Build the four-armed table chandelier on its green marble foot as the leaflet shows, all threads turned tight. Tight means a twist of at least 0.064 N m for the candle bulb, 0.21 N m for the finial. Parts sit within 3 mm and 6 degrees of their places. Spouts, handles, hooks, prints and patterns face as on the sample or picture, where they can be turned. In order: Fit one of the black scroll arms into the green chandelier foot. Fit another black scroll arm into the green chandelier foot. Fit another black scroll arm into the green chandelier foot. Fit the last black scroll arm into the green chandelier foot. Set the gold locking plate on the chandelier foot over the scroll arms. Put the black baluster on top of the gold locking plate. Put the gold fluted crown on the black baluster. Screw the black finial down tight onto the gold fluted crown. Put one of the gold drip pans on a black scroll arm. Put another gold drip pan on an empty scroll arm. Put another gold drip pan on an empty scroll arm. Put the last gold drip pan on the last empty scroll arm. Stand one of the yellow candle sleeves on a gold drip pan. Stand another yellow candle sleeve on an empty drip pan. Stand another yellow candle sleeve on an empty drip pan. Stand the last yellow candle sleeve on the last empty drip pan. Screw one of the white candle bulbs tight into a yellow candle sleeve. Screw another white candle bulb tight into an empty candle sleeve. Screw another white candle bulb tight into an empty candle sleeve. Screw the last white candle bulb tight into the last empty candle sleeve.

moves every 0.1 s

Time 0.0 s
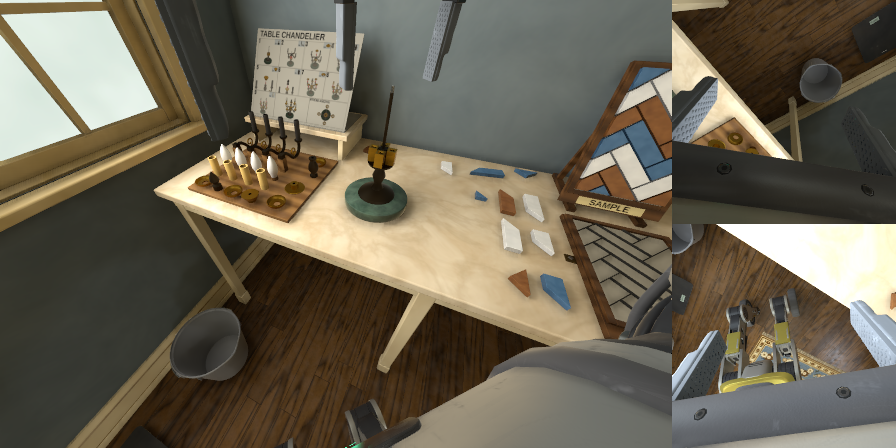C545 R518520331500600500593500536110e581486303 L469516278500600500407500464110e411474238 E480545

hold
R500497500 L500497500
R500490500e500491500 L500490500e500491500
R500482500e500482500 L500482500e500482500
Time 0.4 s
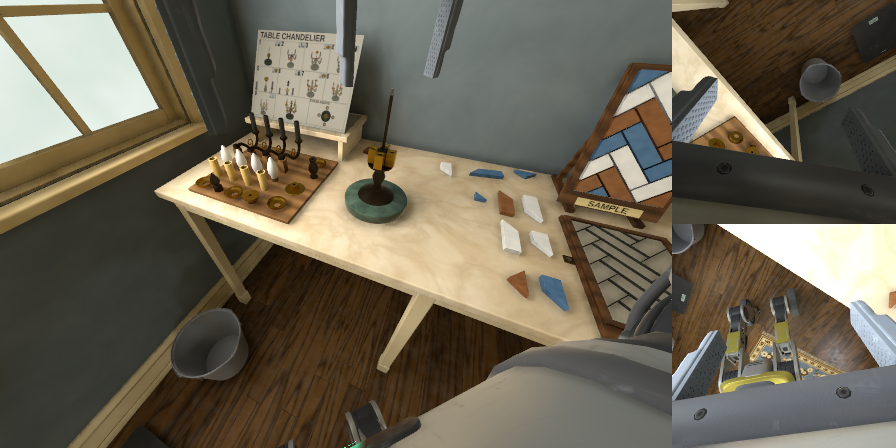C545 R518519331500600500593500536110e581487303 L469515278500600500407500464110e411475237 E480545

R500478500e500478500 L500477500e500478500
R500477500e499478500 L500477500e500479500
R500480500e500479500 L500480500e500480500
R500487500e501483501 L500487500e499482500
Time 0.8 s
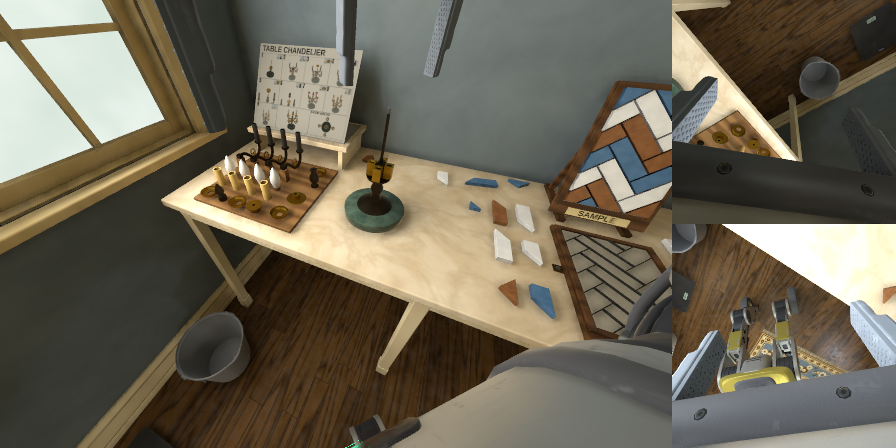C545 R518519331500600500593500536110e581487303 L469515278500600500407500464110e411475237 E480545

R500495500
hold
hold
hold
hold
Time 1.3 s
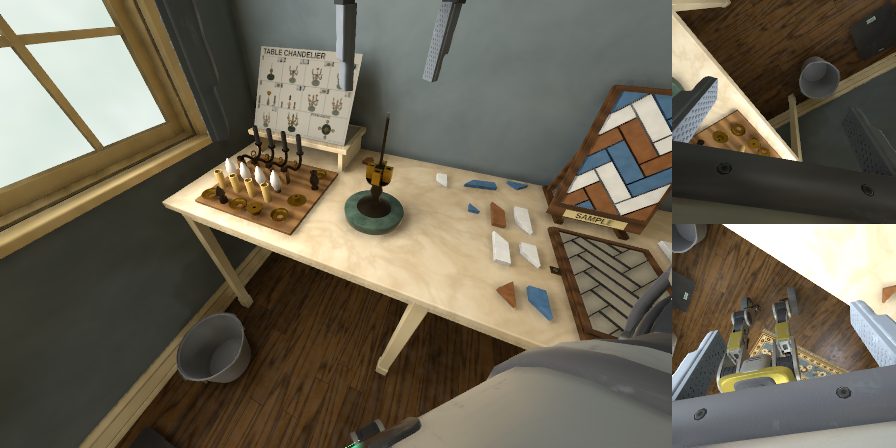C545 R518520331500600500593500536110e581486303 L469516278500600500407500464110e411474237 E480545

R506500497
R515500495
R527500491
R538499487
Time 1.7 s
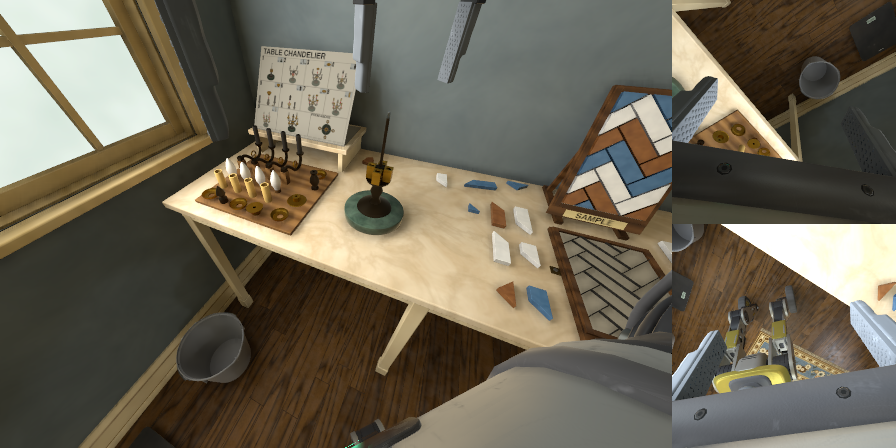C545 R525520328500600500593500536110e588488301 L469516278500600500407500464110e411474237 E480545

R544499485e536507476
R545500485e535504469
R545500484e533506468
R546500484e531511469
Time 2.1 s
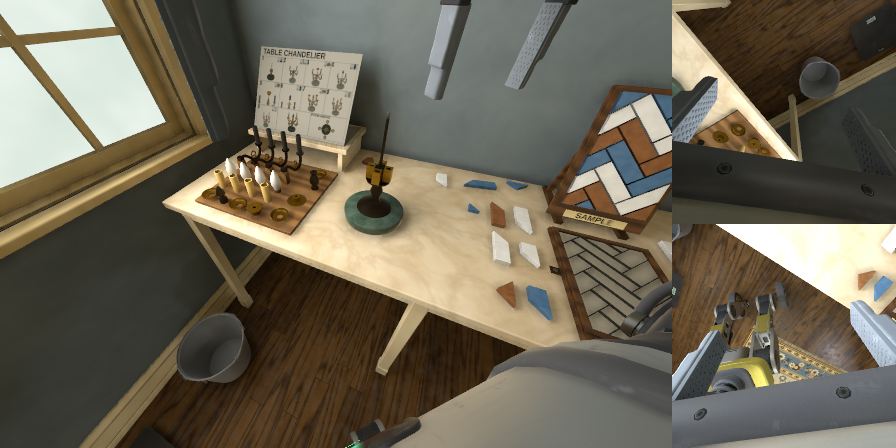C545 R545520322500600500593500536110e604491289 L469516278500600500407500464110e411474238 E480545

R546499484e528515471
R546499485e525518473
R541500486e521514473
R536500487e515506469
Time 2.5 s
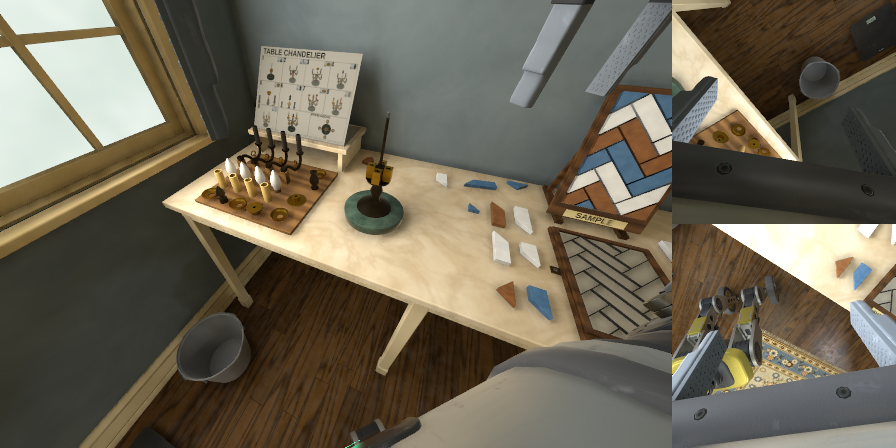C545 R564520316499600500593501537110e615499277 L469516278500600500407500464110e410474237 E480545

R530499490e510500470
R522499493e506498476
R513499496e502497486
hold
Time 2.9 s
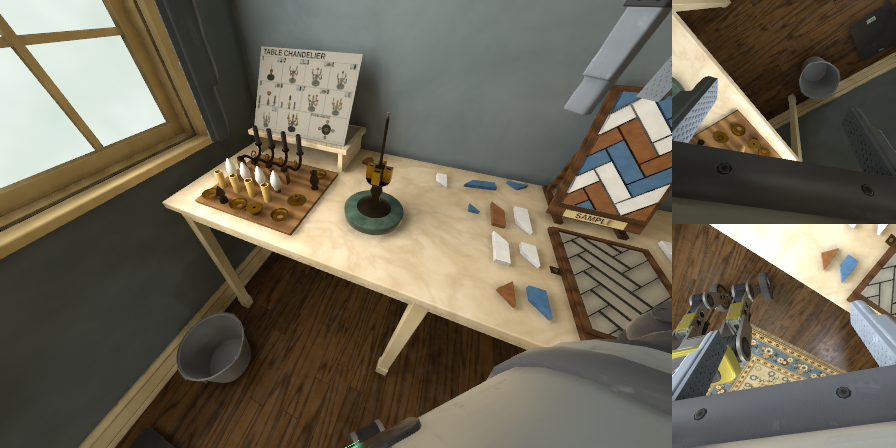C545 R574520312499600500593501537110e619499267 L469516278500600500407500464110e411474238 E480545

hold
hold
hold
hold
B507500502
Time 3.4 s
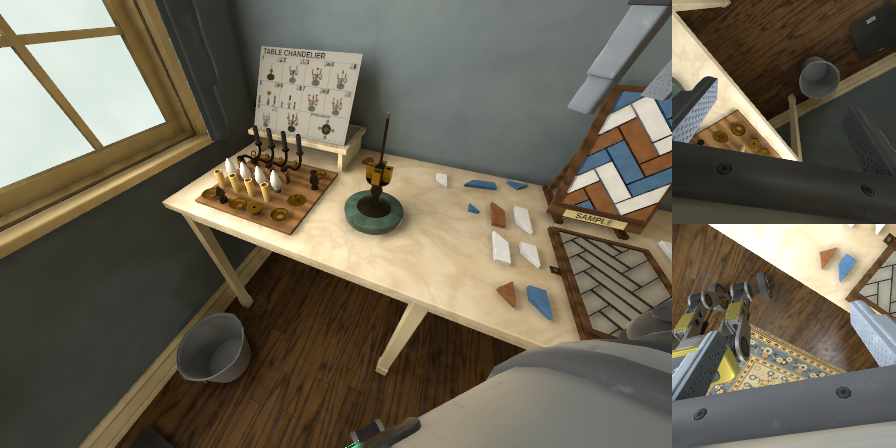C545 R574520312500600500593500536110e619499267 L469516278500600500407500464110e411474237 E480545

B517500504
B529500507
B539500510
B547501512
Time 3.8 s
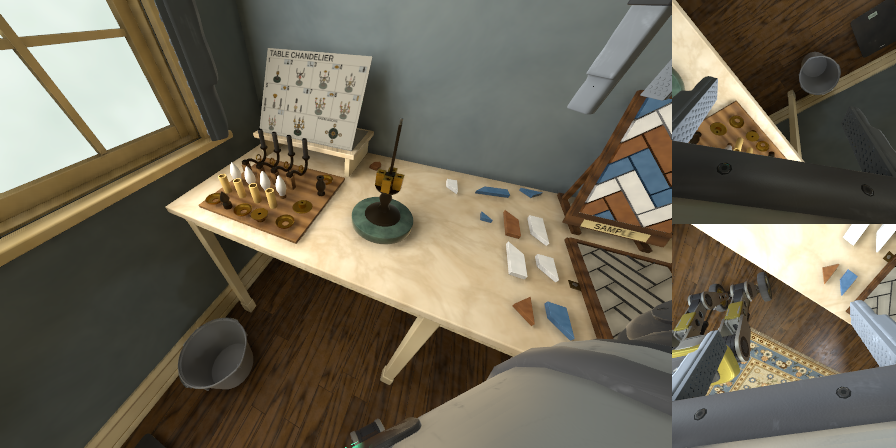C545 R574520312500600500593500536110e619499267 L469516278500600500407500464110e411474238 E480545

B554501514
B560501515
B563501516
B564501517
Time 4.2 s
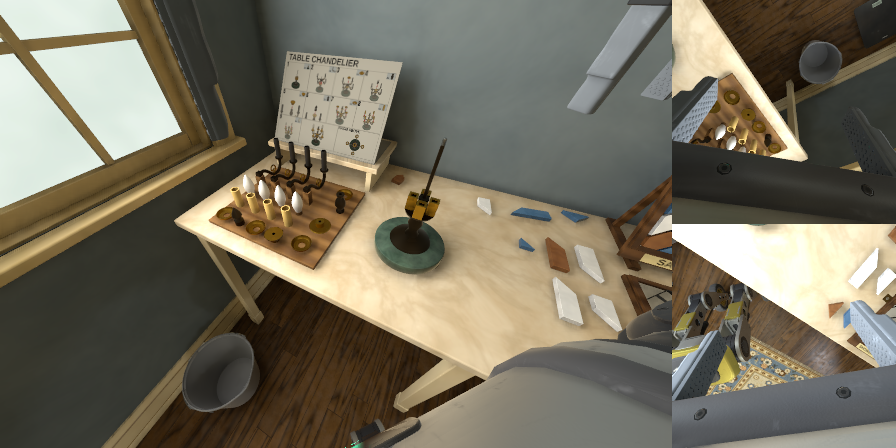C545 R574520312500600500593500536110e619499266 L469516278500600500407500464110e411474237 E480545

B563501517
B561501516
B556501514
B550500512
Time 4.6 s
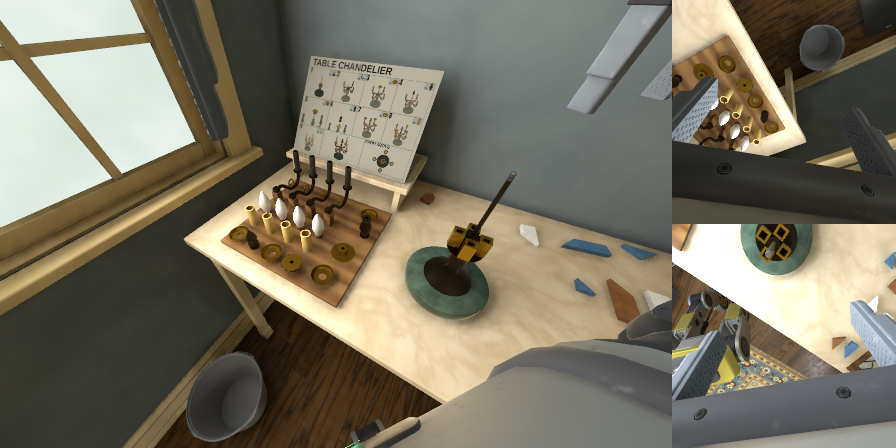C545 R574520312500600500593500536110e617499270 L469516278500600500407500464110e410474240 E480545

B542500511
B532500509
B521500506
B511500503
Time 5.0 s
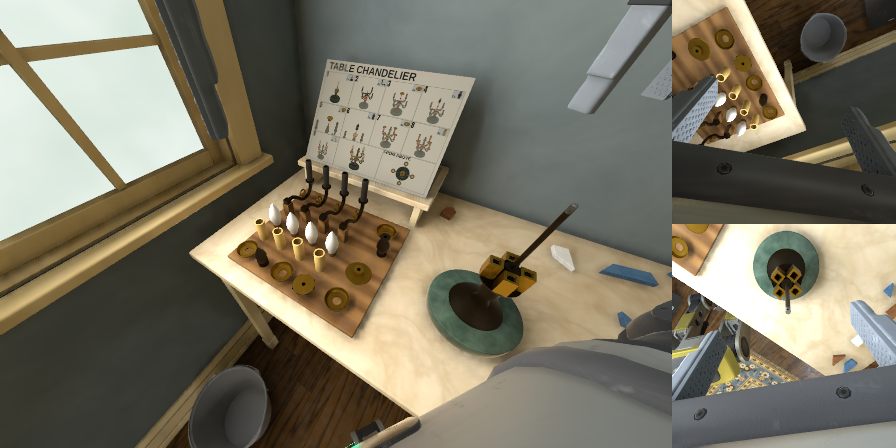C546 R574520312500600500593500536110e619499266 L469516278500600500407500464110e411474237 E480545

B503500498
B499500491
B499500484
B500500476
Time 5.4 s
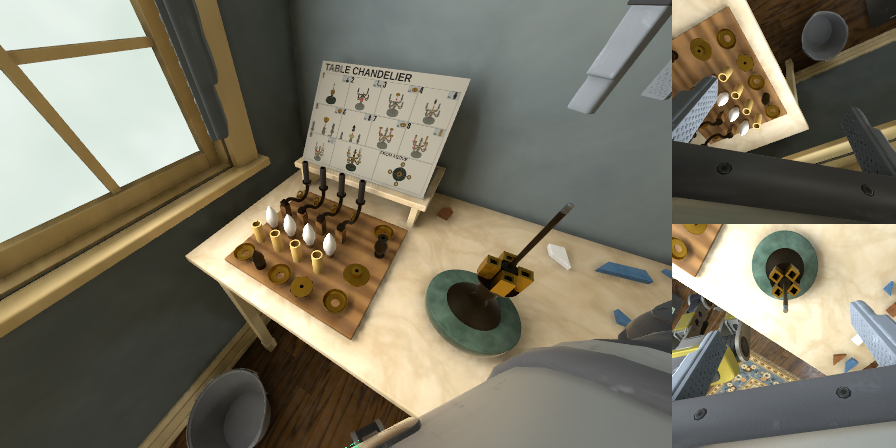C545 R574520312500600500593500536110e619499267 L469516278500600500407500464110e411474238 E480545

B500500468
R501500500 B500500461
B500500455
L501500500 B500500448
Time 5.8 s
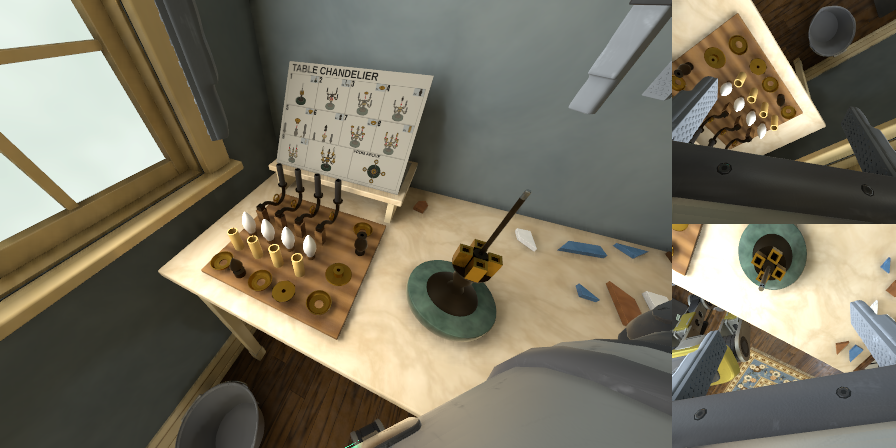C545 R574520312500600500593500536110e619499267 L469516278500600500407500464110e411474238 E480545

B500500442
B500500436
R501500499 B500500432
B499501428
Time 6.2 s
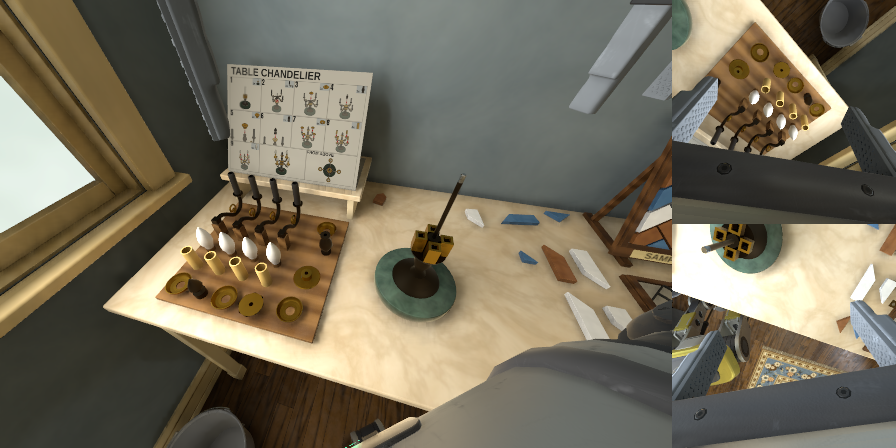C545 R575520312500600500593500536110e619499266 L469516278500600500407500464110e411474238 E480545

B499500425
B499500422
B500500420
B500500419
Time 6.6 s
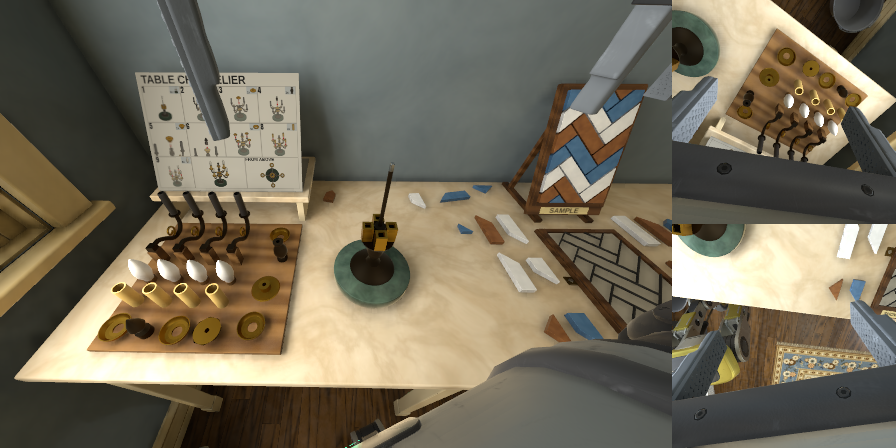C545 R575520312500600500593500536110e619499266 L469516278500600500407500464110e411474238 E480545

L500500500 B499500419
B499500420
B499500422
B500500424
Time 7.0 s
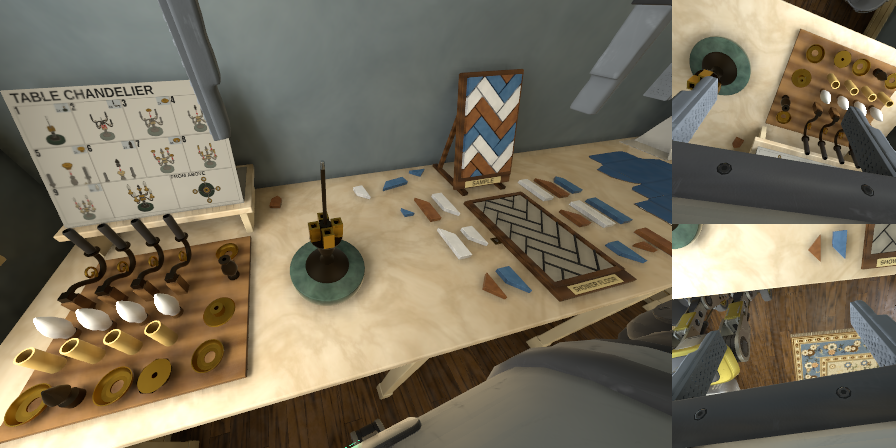C545 R575520312500600500593500536110e619499267 L469516278500600500407500464110e411474238 E480545

B500500426
B500500430
B499500435
B499500440
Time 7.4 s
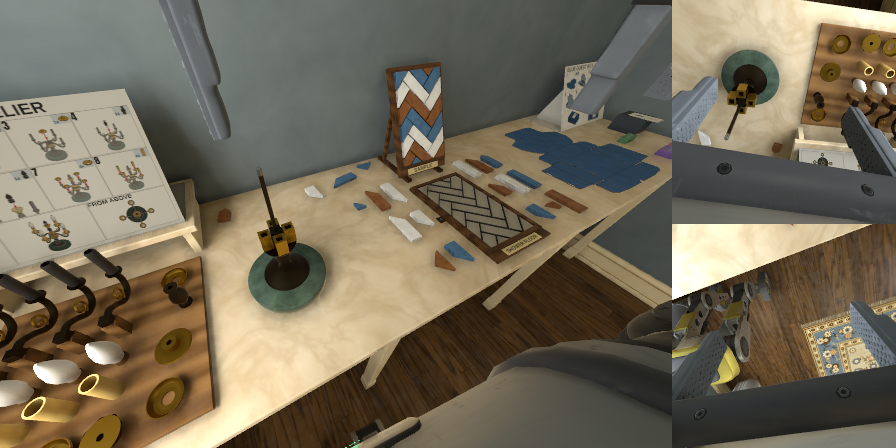C545 R575520312500600500593500536110e619499266 L469516278500600500407500464110e411474238 E480545

B499500445
B500500451
B500500458
R499500501 L499500500 B500500465
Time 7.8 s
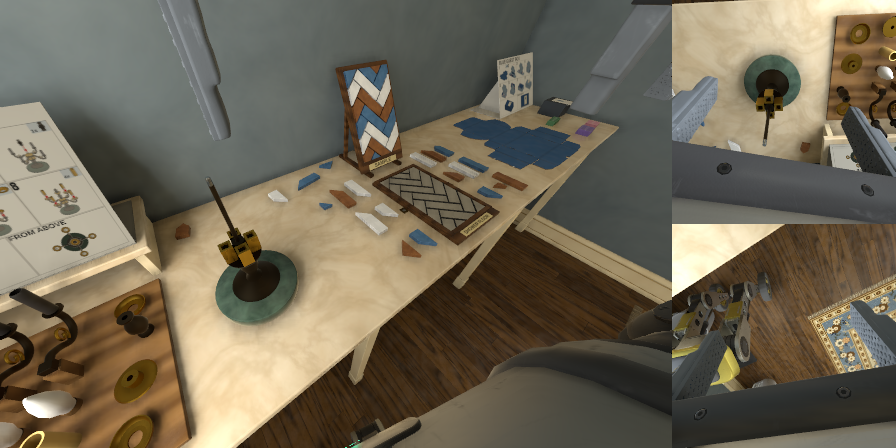C545 R575520312500600500593500536110e619499266 L469516278500600500407500464110e411474238 E480545

B500500473
B500500481
B500500488
R499500501
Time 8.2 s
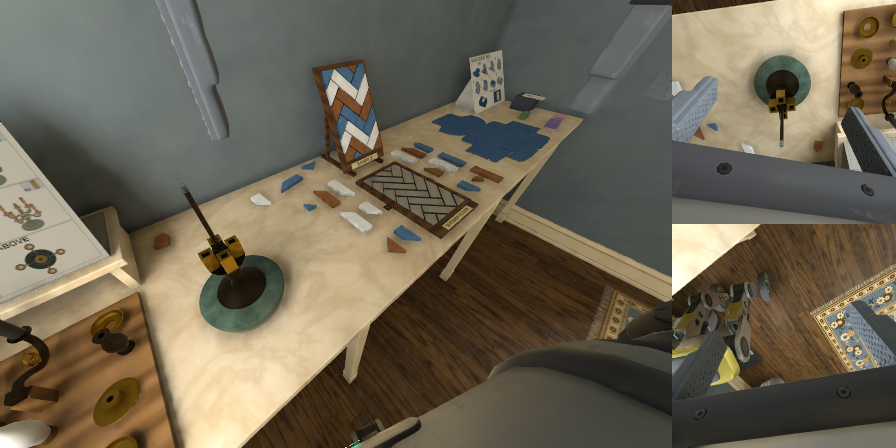C545 R574520312500600500593500536110e619499267 L469516278500600500407500464110e411474238 E480545

hold
hold
hold
hold
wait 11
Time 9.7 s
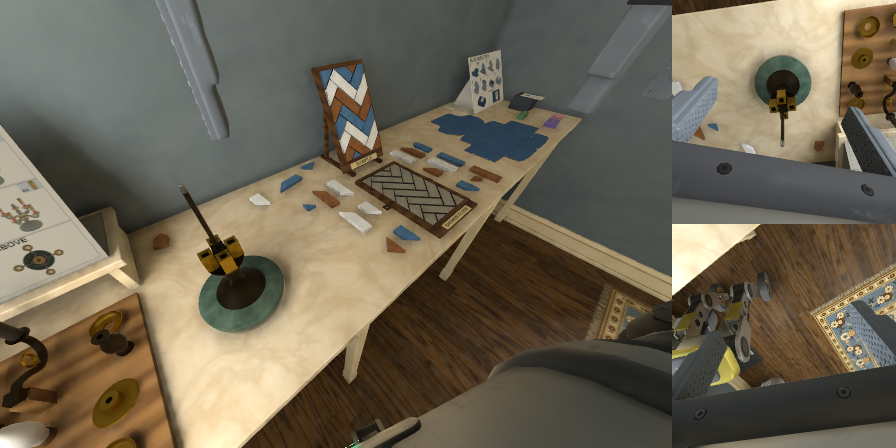C545 R574520313500600500593500536110e619499267 L469516278500600500407500464110e411474238 E480545

L498500502500498500500
L492500505501493499500
L485500510502486498500e489507499
L477500514502479498500e484512500
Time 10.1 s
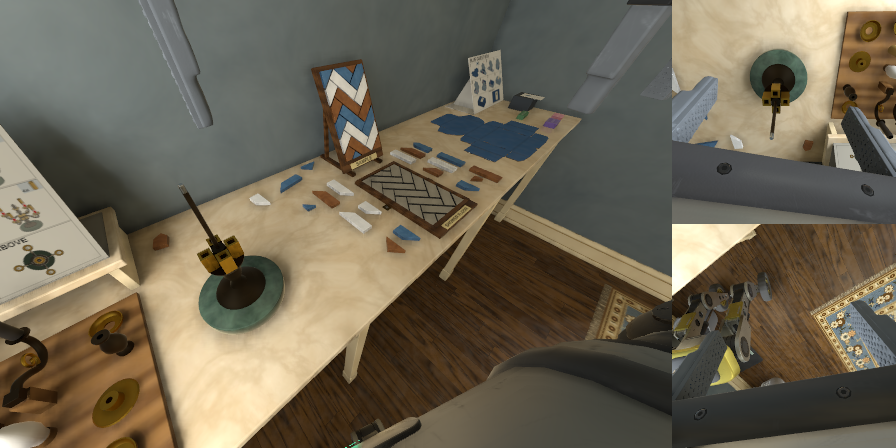C545 R574520313500600500593500536110e619499267 L464516281502600502414502450110e408475237 E480545

L470501518502472497500e481515498
L462503521502466496500e478517496
L455507521502461496500e475520494
L448511520501456496500e474523492
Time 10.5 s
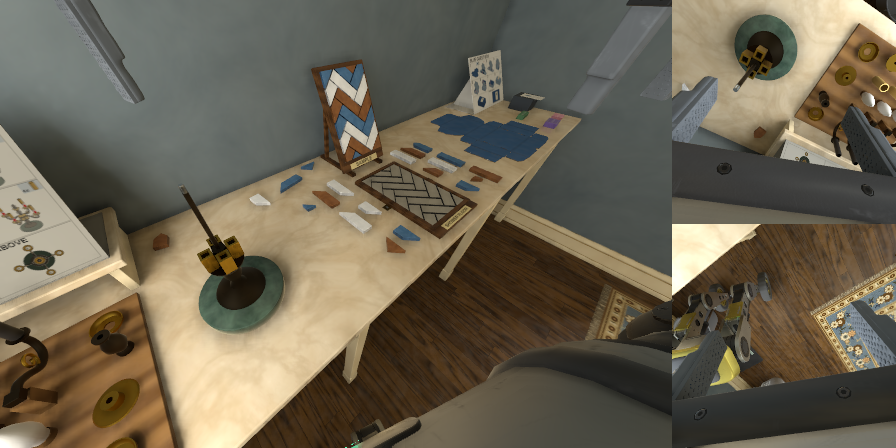C545 R574520313500600500593500536110e619499267 L446518290505600507453508412110e399483235 E480545

L442514518500452496500e475526490
L439518514499450497500e476527488
L438523508498450497500e477528486
L437526503497450498500e479527484
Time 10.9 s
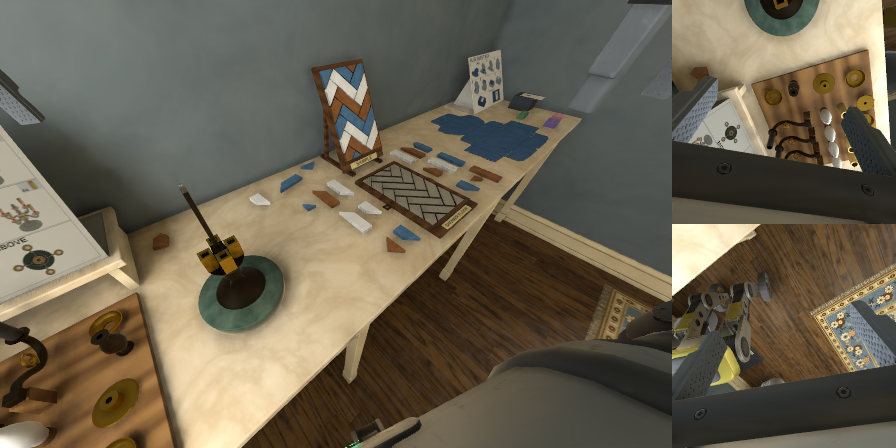C545 R574520313500600500593500536110e619499267 L419527294505600508528506404110e388495230 E480545

L439528498496452499500e482526483
L444528493496455499500e485524483
L451528489496459500500e487522483
L458525488496464501500e490519485
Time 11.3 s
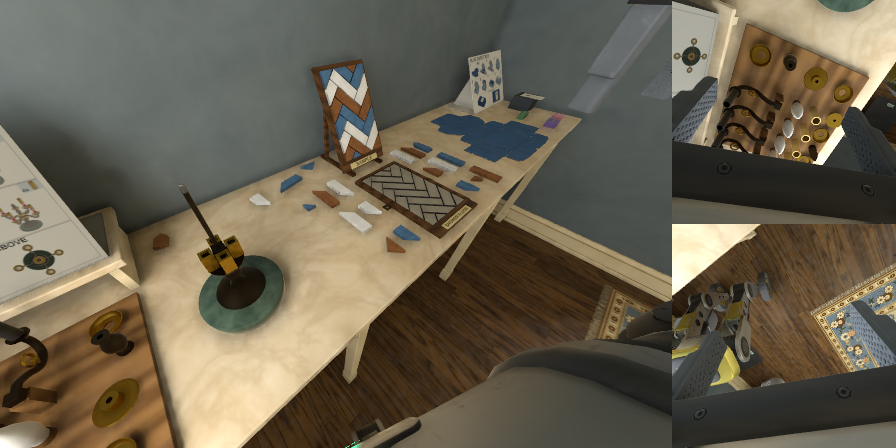C545 R574520313500600500593500536110e619499267 L397538291502600505577501437110e381506222 E480545

L466521488496471501500
L475516489497479501500
L485510493498487501500
L493504497499494501500
